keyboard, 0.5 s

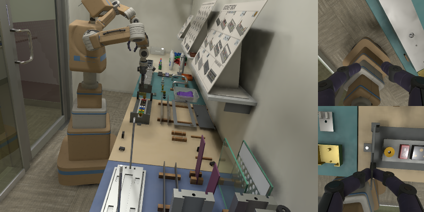R -58 508 1495, 5 100 5, -1 5 -100, 0, tips 0 -5 145, 0 8 146. L -193 345 1935, 0 100 0, 85 0 -52, 32, tips 0 24 146, 0 -24 147. Base. Camera 627, 5 40 91, 99 -12 0

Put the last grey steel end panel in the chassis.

R> f4
